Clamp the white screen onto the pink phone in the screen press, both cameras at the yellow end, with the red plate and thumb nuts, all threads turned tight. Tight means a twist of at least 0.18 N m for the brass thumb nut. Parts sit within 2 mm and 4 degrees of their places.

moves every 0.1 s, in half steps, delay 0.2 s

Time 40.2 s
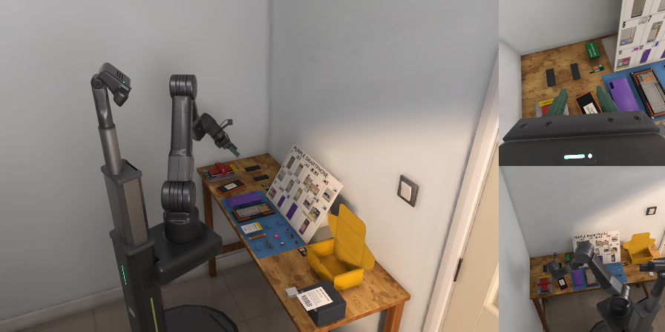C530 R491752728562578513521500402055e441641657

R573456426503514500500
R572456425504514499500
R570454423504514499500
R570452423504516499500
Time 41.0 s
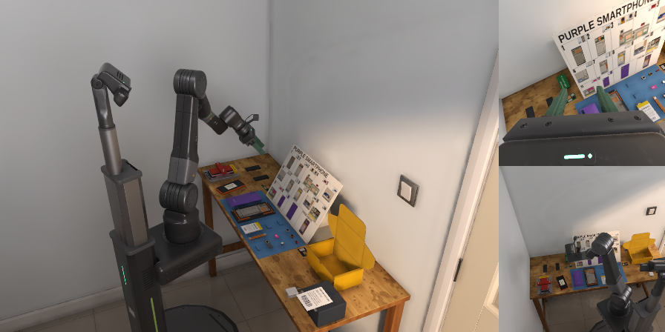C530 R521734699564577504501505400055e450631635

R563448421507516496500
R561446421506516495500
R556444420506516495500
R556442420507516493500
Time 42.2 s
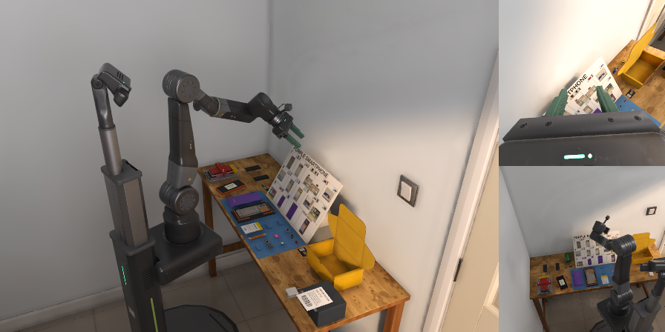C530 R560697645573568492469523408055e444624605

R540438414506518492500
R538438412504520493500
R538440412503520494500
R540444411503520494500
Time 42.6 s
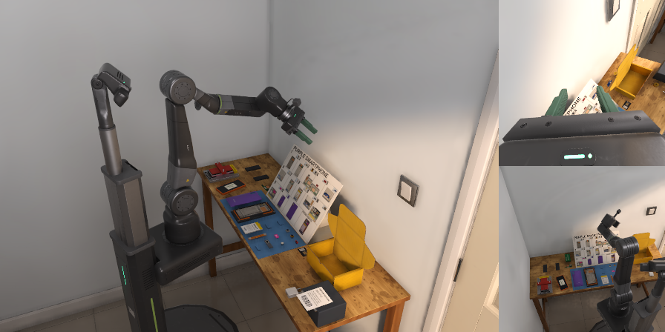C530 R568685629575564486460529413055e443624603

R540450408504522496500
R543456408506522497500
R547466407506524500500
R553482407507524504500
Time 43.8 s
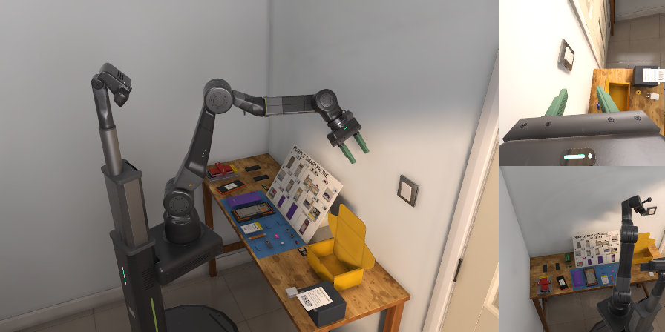C530 R603684579553578466422529445055e480633603

R530602491506508519500
R527604494506508519500
R521604494507506516500
R517606495505506514500
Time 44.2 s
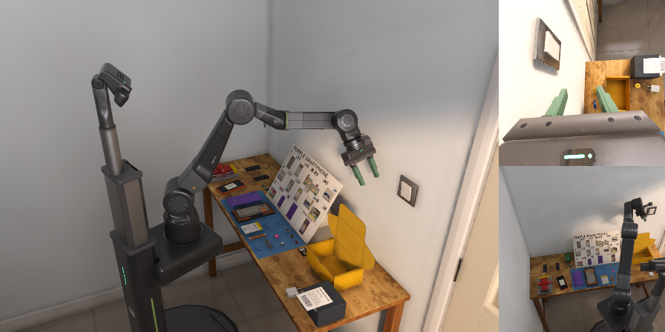C530 R612706575539586467415520452055e498644603

R513608499505506514500
R510608502504504516500
R506608503504504516500
R503608503504504513500
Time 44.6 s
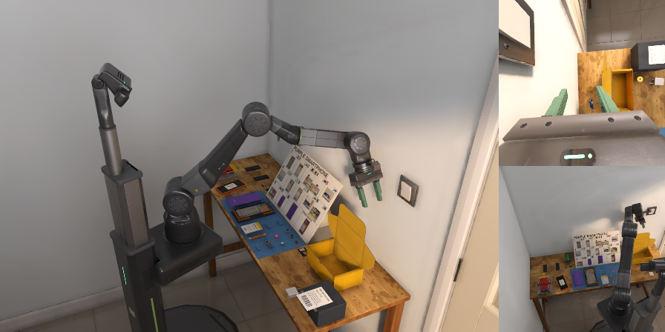C530 R616729574526592470410511457055e512655603

R500608503504504510500
R499606501503504509500
R499604501501502507500
R499600501
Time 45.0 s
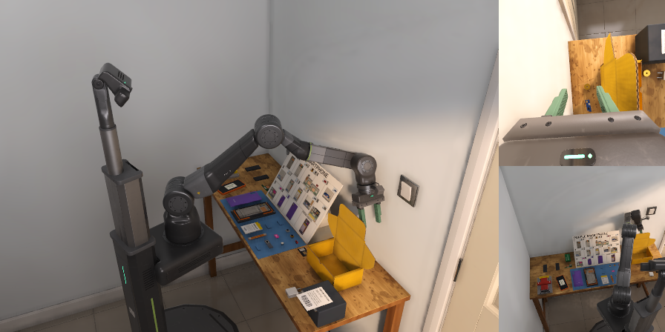C530 R618756575515595472408502460055e524670603

R496594501
R496586501
R496572501
R497556500
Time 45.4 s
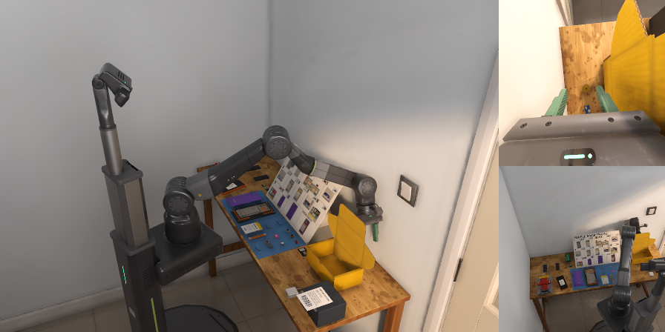C530 R618775575512595472408500461055e529678603

R497536500
R497520500
hold
R497500500
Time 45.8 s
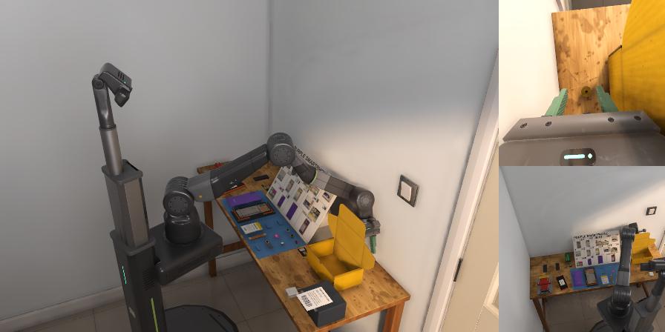C530 R618789575512595472408500461055e533685603

hold
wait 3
R496498504
hold
hold
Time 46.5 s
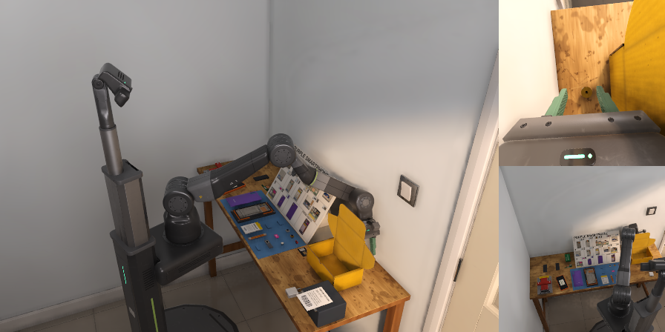C530 R618790575512595472408500461055e533685603

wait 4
R496506498
R496516498
R497528497
R497534497
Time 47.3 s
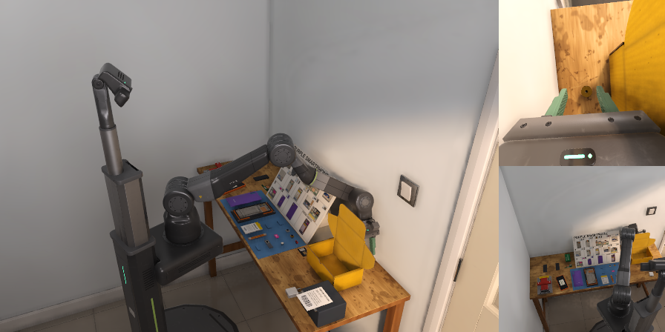C530 R617791575512595472408500461055e533686603

R497534497
R497528500
R499518499
R497510500
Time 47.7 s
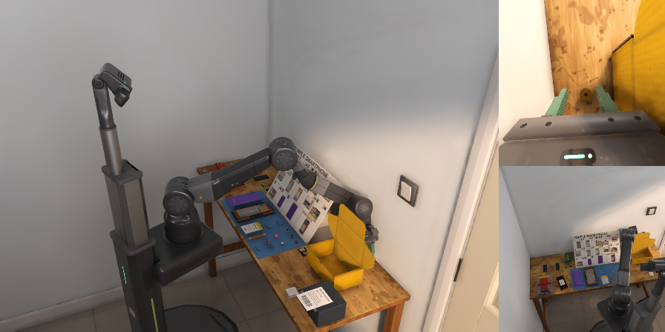C530 R617797575512595472408500461055e535689603

R497506500
hold
hold
R497496500500500500464
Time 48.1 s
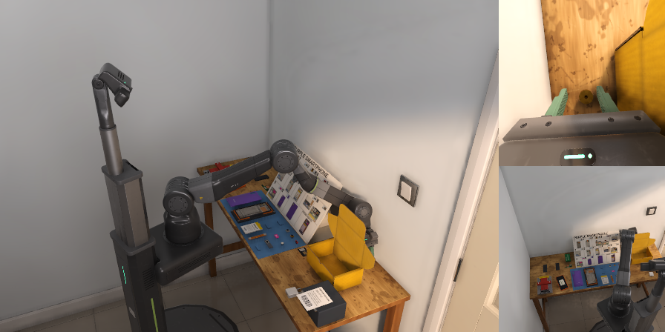C530 R617801575512595472408500461055e536691603

hold
hold
hold
hold
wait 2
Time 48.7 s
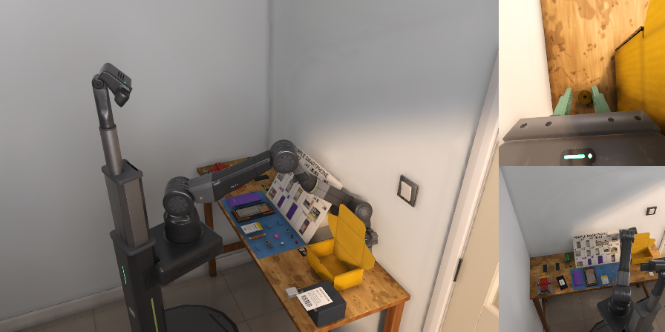C530 R617801575512595472408500461027e536692603

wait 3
R499486501
R499468501
R497442500
R497422500
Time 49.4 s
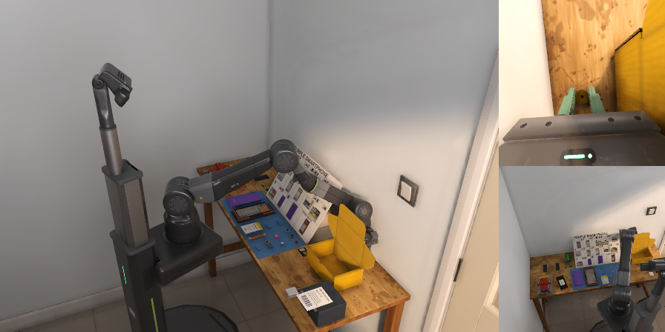C530 R617799575512595472408500461025e535691603

R497410500
R497408500
R497408500
R497408500
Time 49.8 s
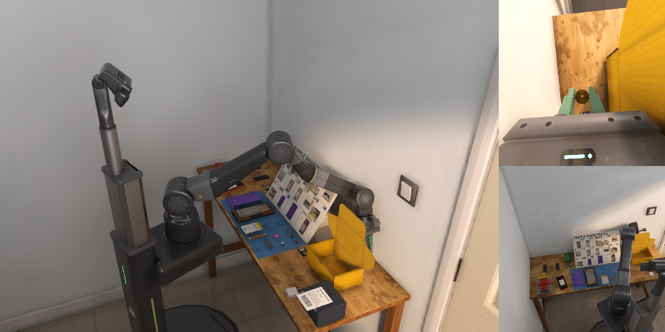C530 R617783575512595472408500461025e531682603

R499406501
R499406501
R497408500
R497408500
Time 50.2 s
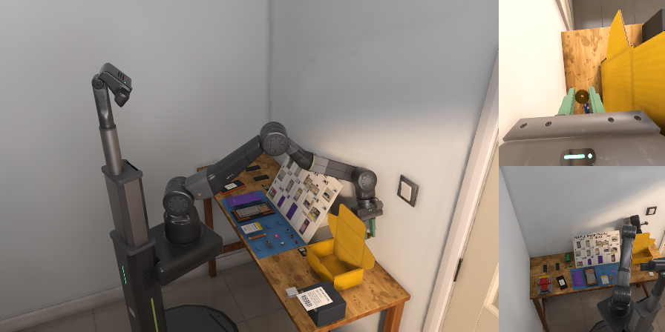C530 R617761575512595472408500461025e525671603

R493404501501500499500
R487400507503498497500
R471402522503496494500
R458410540504494493500
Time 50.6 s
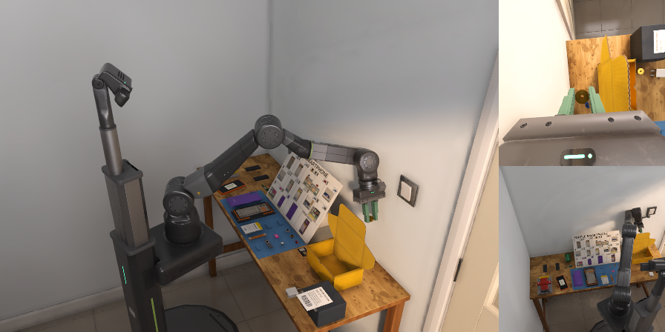C530 R617743575513595472408501460025e521666602

R446428562503490497500
R442450576501486499500
R441472586500484500500
R439486590499486501500
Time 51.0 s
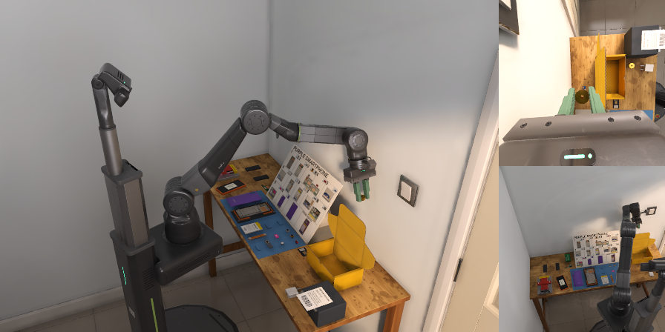C530 R606725587518595476412505453025e505650607

R439500593497486503500
R440508594498484504500
R442514593498482504500
R443516592499482501500
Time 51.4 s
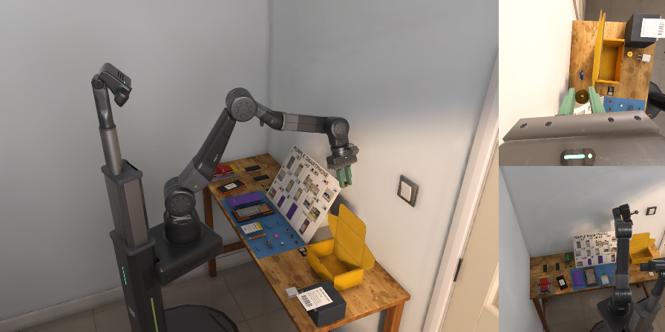C530 R593725607519595476417503444025e494642614

R442520593499482501500
R442522593499482501500
R443526592497482503500
R442526590499482501500
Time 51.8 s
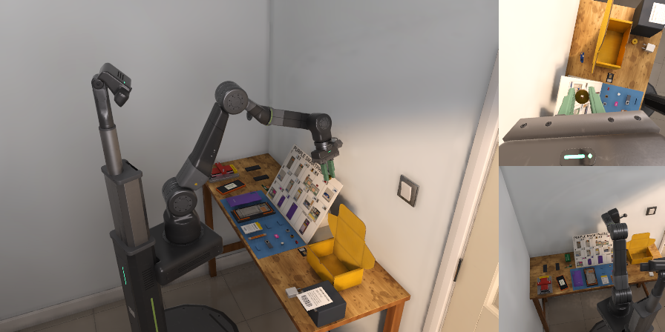C530 R583729624521595477425501434025e488639619

R442526590500482503500
R442526590500482503500
R442528590501480501500
R440528589500480500500
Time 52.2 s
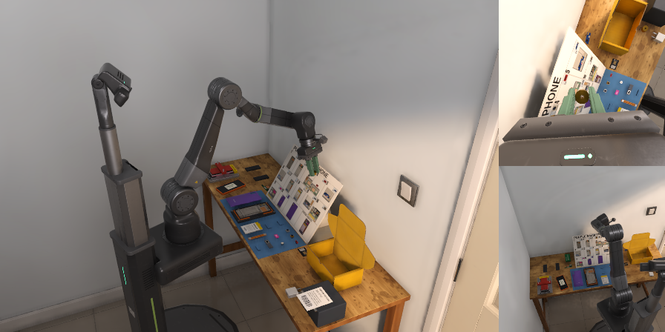C530 R569736646523595479435499424025e480638627

R440526589500480500500
R440526589501480501500
R440526589501480501500
R439526587501480501500
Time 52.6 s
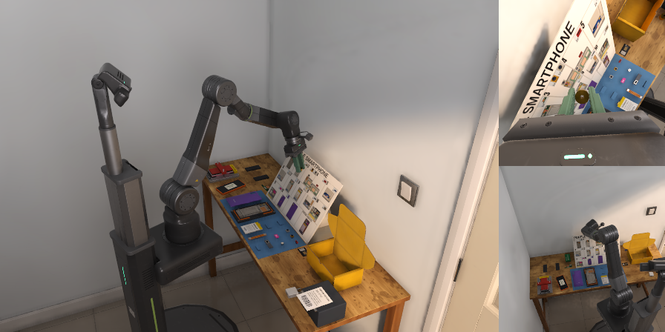C530 R558741663525595482446498416025e476638633

R439526587501480501500
R439526587501480501500
R438526586501480501500
R436524587503478500500
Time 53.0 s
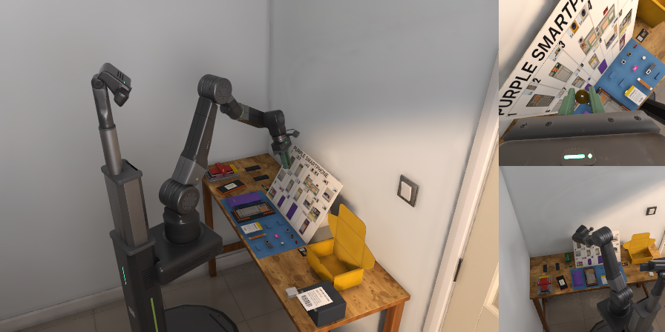C530 R544748684527595487461498408025e470640643

R435524586503478500500
R434524584503480500500
R434524584501480501500
R434524584501480501500
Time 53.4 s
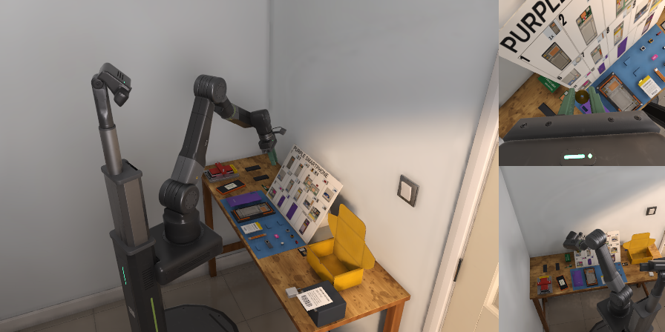C530 R531753701529595491474499403025e466642650

R431524581503480500500
R429524580503480500500
R428524578501480501500
R428524578501480501500
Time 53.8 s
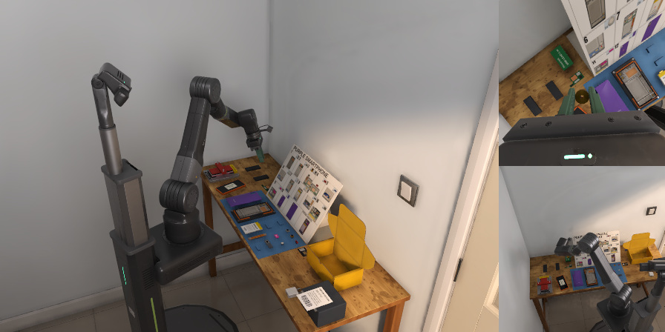C530 R517758719529595497489500401025e460646659

R427524574503480500500
R425524573503478500500
R423526572503478500500
R423528572501480501500
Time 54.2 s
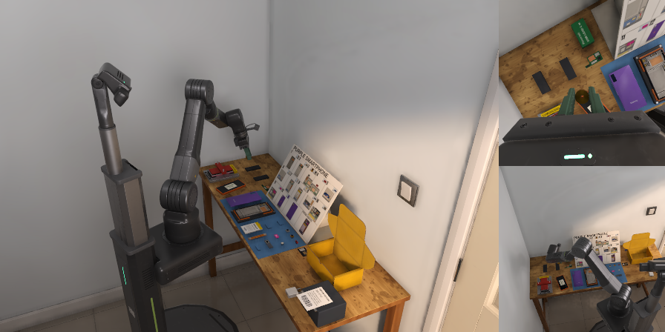C530 R501764736529596501504500400025e453651668

R421528568500480500500
R420530567501480499500
R417530564501480499500
R417532561500480500500
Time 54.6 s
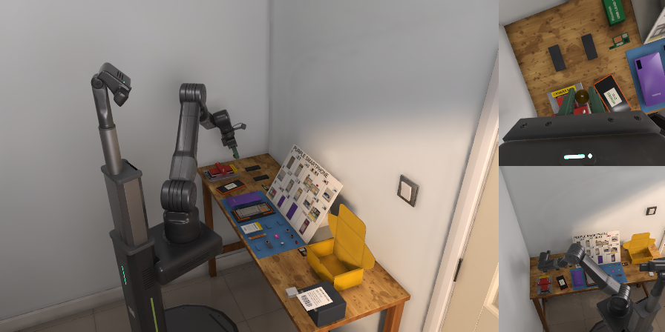C530 R484771751529596506519500402025e445658677

R425532554500480500500
R433532546501482499500
R448528535501486499500
R462524524500490500500
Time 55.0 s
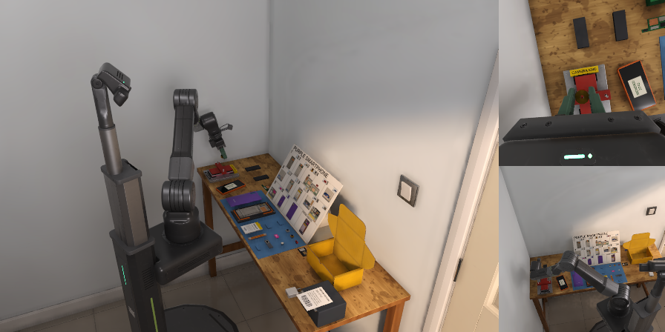C530 R467778764529595510533500406025e436667685

R478518512
R491512503500498500500
hold
hold
